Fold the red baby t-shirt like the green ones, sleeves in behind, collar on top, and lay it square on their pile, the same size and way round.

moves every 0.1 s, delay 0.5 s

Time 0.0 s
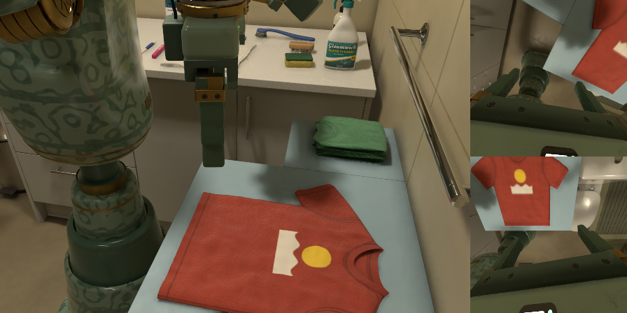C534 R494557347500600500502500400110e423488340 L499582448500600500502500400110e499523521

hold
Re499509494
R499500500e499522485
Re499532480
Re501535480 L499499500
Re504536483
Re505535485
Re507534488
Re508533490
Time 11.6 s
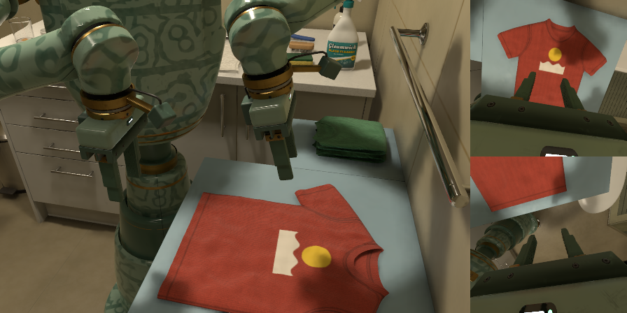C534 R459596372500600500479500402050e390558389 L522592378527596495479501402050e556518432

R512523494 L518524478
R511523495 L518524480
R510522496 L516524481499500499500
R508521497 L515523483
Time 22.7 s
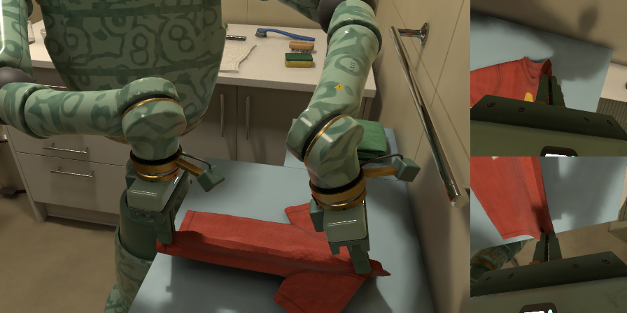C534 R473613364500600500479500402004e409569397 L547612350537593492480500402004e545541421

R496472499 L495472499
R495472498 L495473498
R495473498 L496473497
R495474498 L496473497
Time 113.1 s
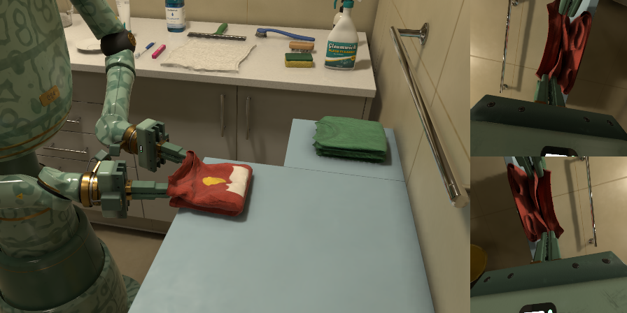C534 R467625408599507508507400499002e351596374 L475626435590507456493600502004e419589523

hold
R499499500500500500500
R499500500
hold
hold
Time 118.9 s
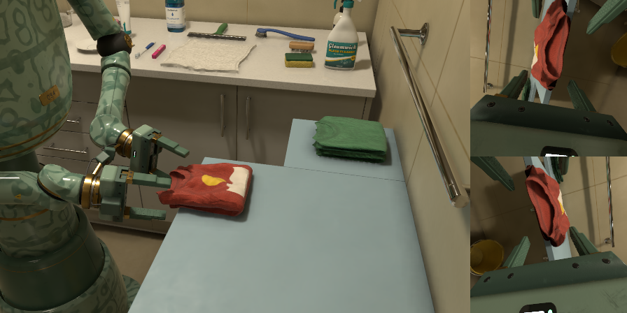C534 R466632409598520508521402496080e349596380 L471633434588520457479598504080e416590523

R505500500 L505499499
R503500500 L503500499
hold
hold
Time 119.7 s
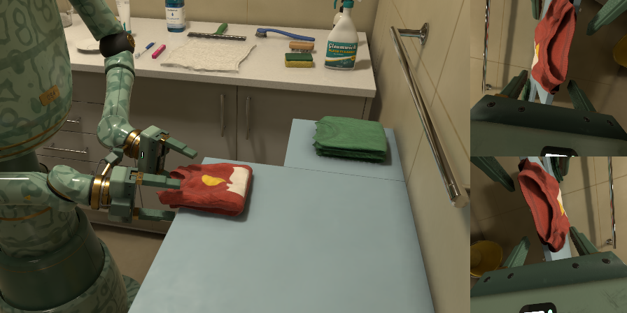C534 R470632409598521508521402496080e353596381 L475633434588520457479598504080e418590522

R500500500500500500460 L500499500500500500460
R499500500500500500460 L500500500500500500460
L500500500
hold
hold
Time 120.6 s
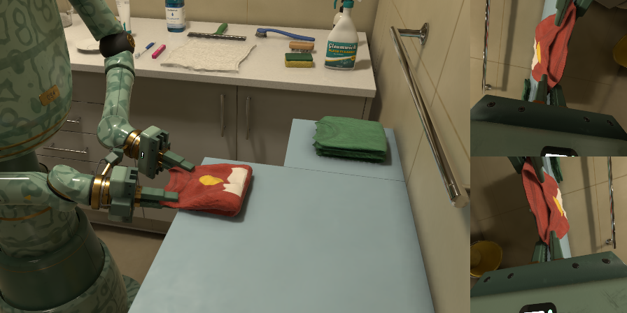C534 R470632409598520508521402496007e353596381 L475633433588520457479598504007e418590521

R500496500e495500511 L500495500
R500494500500500501500e494499514 L500494501
R500493500 L500493501500500501500
R500492500e496498509 L500492500
R501491500e497499504 L500491500
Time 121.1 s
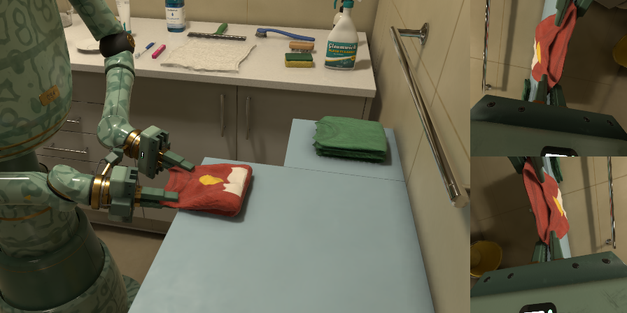C534 R470632409598520508521402496007e352596382 L475633433588521457479598504007e418590522

R502488499500501501500e500500495 L501490500500500501500
R502488499e502501487 L501489500
R502487500500500501500e504501482 L501488499501500501500
R502486500500500502500e505501480 L501486500501500501500
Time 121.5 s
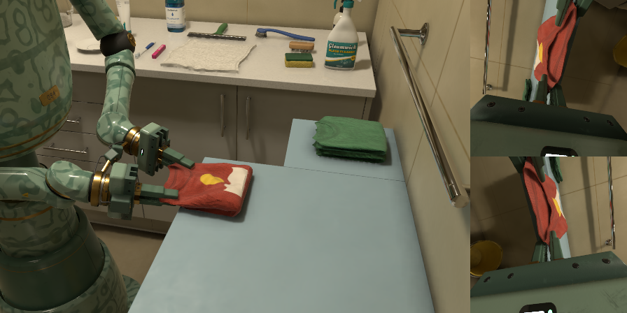C534 R470630409597522508522403496007e350596387 L475631434588522457478597504007e419589523

R503484500500500503500 L503484500500500502500
R505483500501500503500 L505483500500501503500
R507482500501501504500 L507482500501501504500
R508481500501501504500 L508481501501501504500e513492506
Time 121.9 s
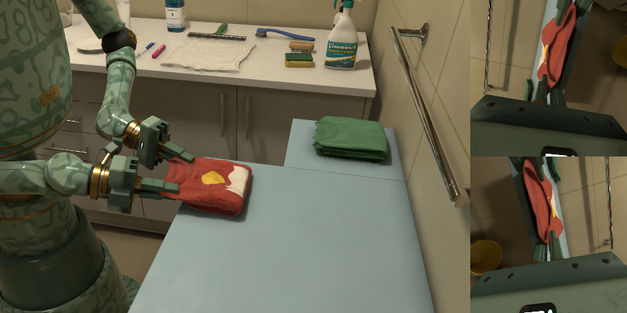C534 R471626409597523507523403496007e351596383 L475627434587523457477597504007e419588525

R509480501501501504500 L510479500501501504500
R511479501501501505500 L511479500501501505500
R511479501501501505500 L512478500501501505500
R511479501501501504500 L512478500501501504500
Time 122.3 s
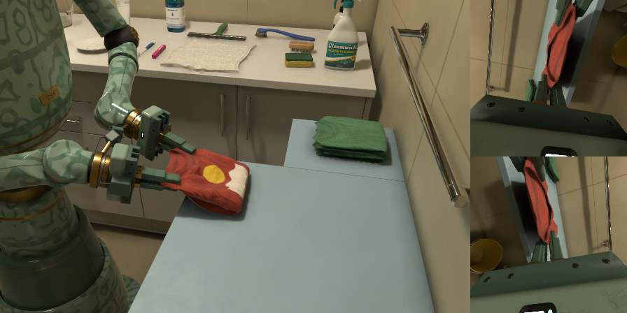C534 R472620409596526507526404495007e353596376 L477621433586526457474596505007e421587526

R511479501501501504500 L512479500501501504500
R512479501501501504500 L512480501500501503500
R513481501501501503500 L513481501500501503500
R513482501501501502500 L513482500501501503500
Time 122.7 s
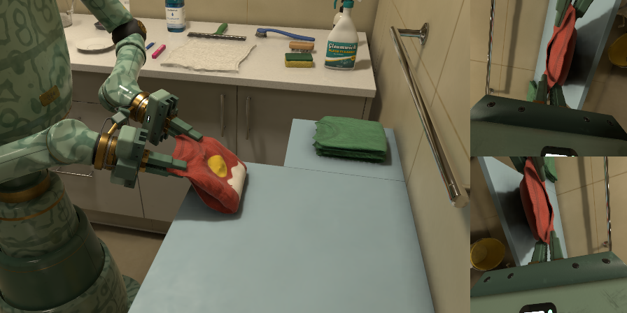C534 R477611409594533506534406493007e362597372 L482612434583533456466594507007e428583529

R512483500501501502500 L513483500501501503500
R512484499501501503500 L512484500501501502500
R511485500 L511485500500501502500
R511487500500501502500 L511486500500501502500
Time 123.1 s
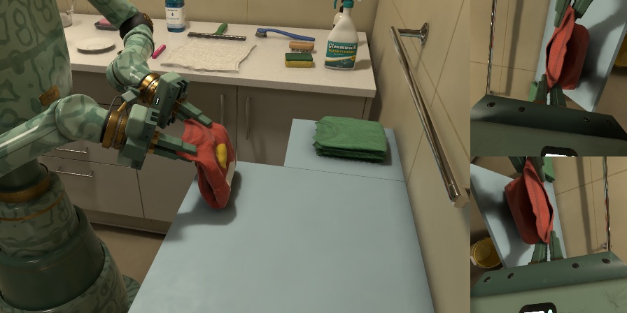C534 R481603409592538505538408492007e368597372 L486604434581538455462592509007e431580530

R510488500500501502500 L510488500501501502500e512489500
R509489500 L509489500e511489500
R508490500501500501500 L509491500500501501500e508492500
R507491500501500501500 L508492500500501501500e507494500
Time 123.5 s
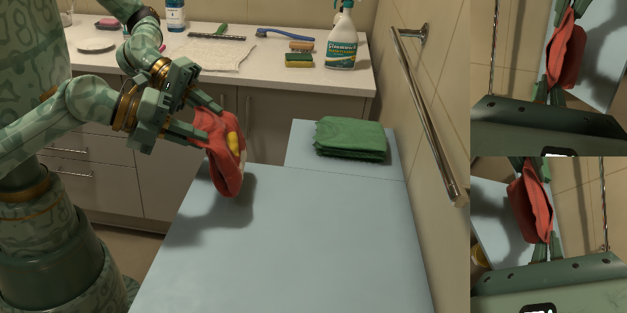C534 R486596409591541505542410490007e375597375 L492597434579541455459590510007e437576530

R507492500500501502500 L507492500500500502500
R506493500 L506492500
R503495500
hold
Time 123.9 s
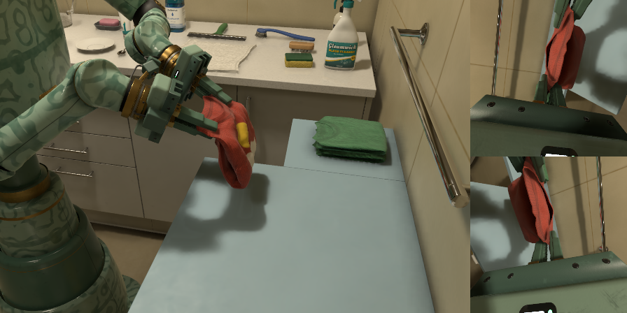C534 R491591409590544504544411490007e382596378 L496592434578544454456589511007e441572530

hold
R500500500
L500499500
hold
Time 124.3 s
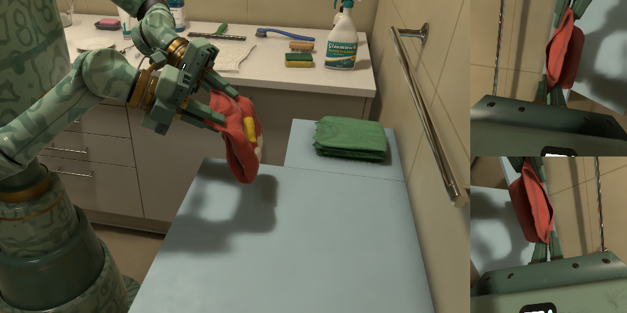C534 R494588409589545504546412489007e386595380 L500589434576545454455588511007e444570530

hold
hold
hold
hold
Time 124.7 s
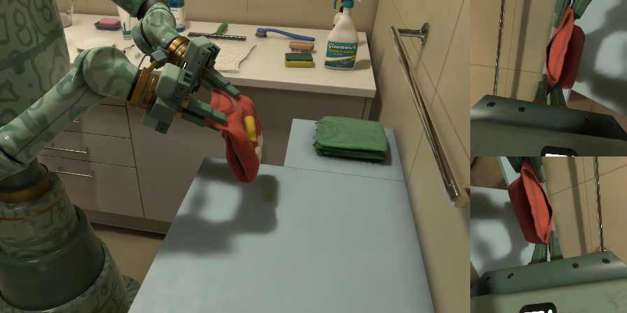C534 R494588409589545504546412489007e386595380 L500588434577545454455588511007e444570530

hold
B502503500
B506509500
B511517500
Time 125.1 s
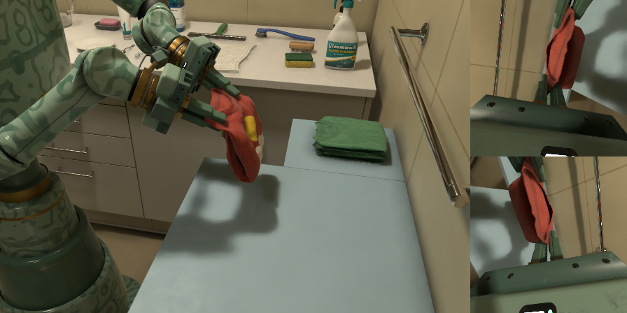C534 R494588409589545504546412489007e387595380 L500588434577545454455588511007e444570530

L502501502 B516524500
B520531500
B524537500
B527542500
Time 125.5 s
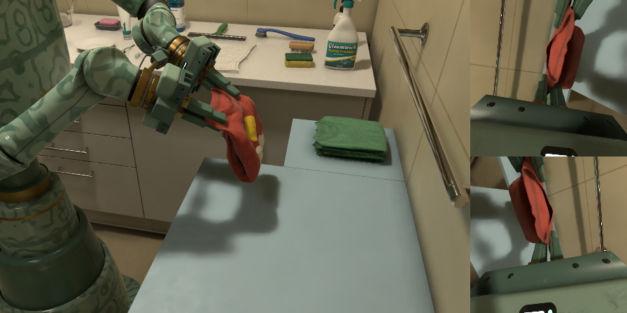C534 R494588409589545504545412489007e387595380 L500588434577545454455588511007e444570530

B529545500
B530547500
B530547500
B530546500
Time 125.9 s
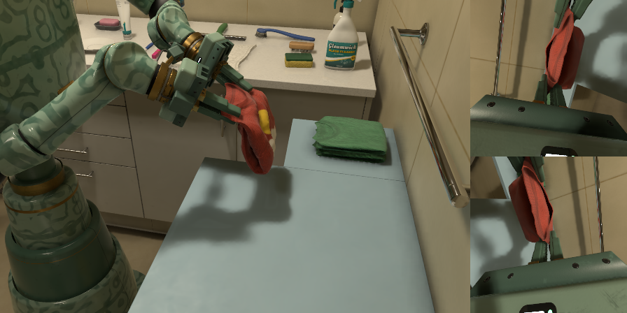C534 R502588417589545504545412489007e395595388 L508588442577545454455588511007e452570538

B528542500
B525538500
B521533500
B517526500
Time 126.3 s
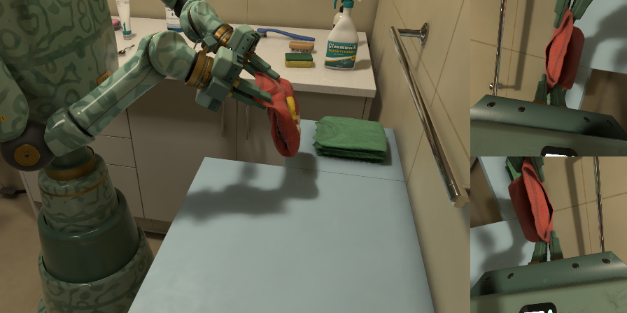C534 R518588433589545504546412489007e410595404 L524588458577545454455588511007e468570553

B512518500
B506510501
hold
hold
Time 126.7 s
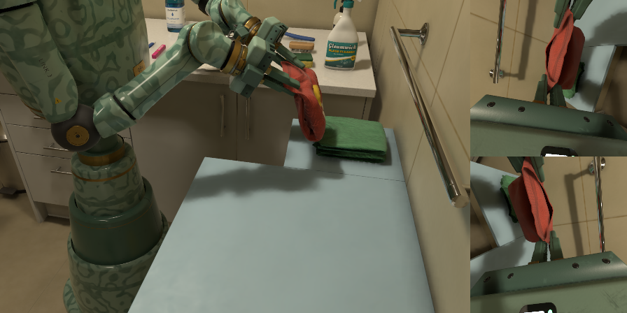C534 R533588449589546503546412489007e425595419 L539589473576545454455588511007e483570569

hold
hold
hold
hold
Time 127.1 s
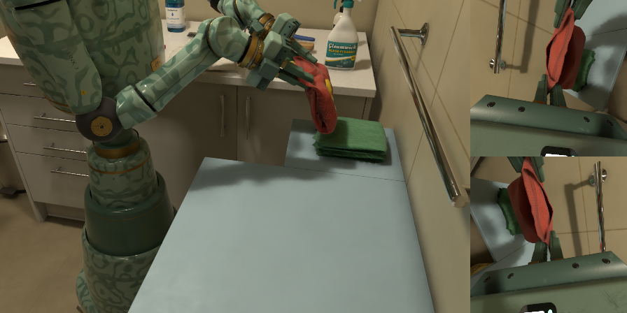C534 R540588456589546503546412489007e432595426 L546589480576545454454588511007e490570576

hold
hold
hold
hold
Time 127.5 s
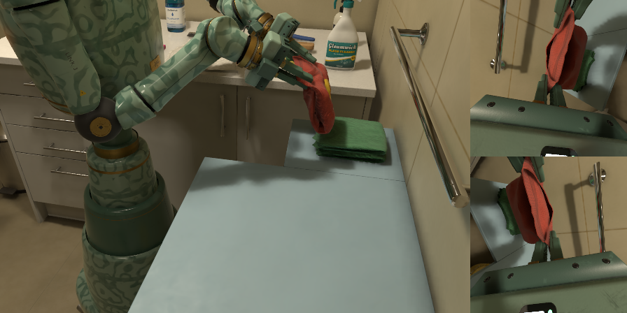C534 R540588456589545504546412489007e432595426 L546588480577545454455588511007e490570576

hold
hold
hold
hold
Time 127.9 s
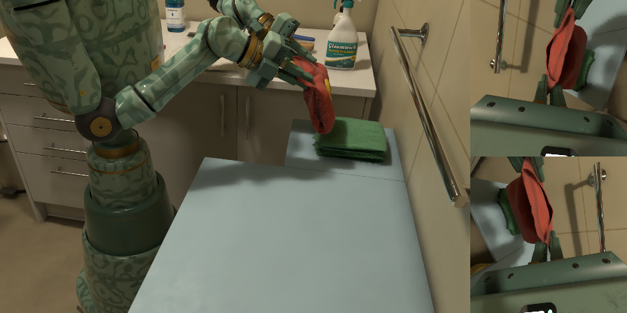C534 R540588456589545504546412489007e432595426 L546588480577545454455588511007e490570576

hold
hold
hold
hold
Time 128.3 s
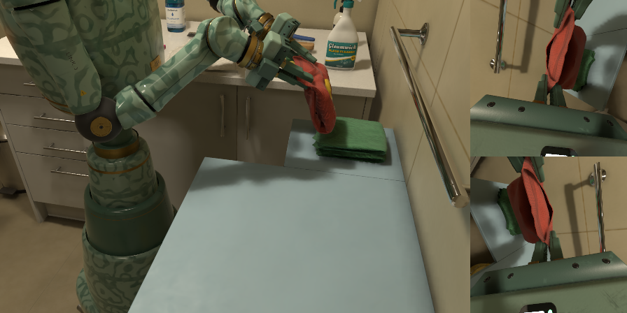C534 R540588456589545504546412489007e432595426 L546588480577545454455588511007e490570576

hold
R503499500 L503499500
R506499500500500499500 L506499500500500499500
R509500501 L509499501
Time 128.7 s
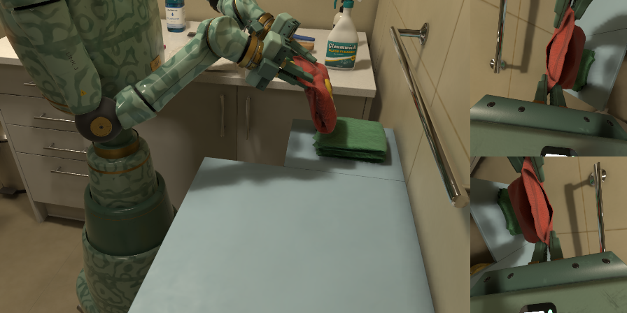C534 R540588456589545504546412489007e432595426 L546588480577545454455588511007e490570576

R509500501500500498500 L510500501499500499500
R510499501 L511500501499500498500
R511499500500500498500 L511500500
R513500500 L512500500500500498500
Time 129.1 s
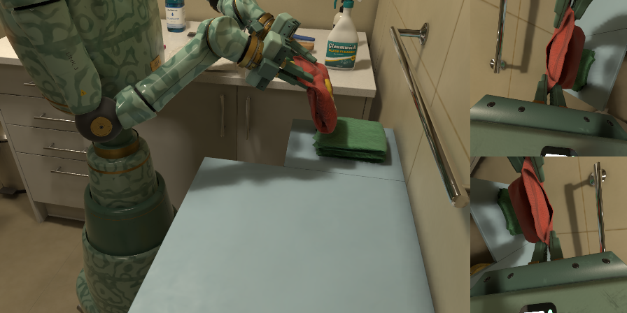C534 R540588456589545504546412489007e433595426 L546588480577545454455588511007e490570576

R514501500499500498500 L514500501500500498500
R516500501499500498500 L516501501499500498500
R517500501499500497500 L518501500499500498500
R518501500500500497500 L519501499499500497500
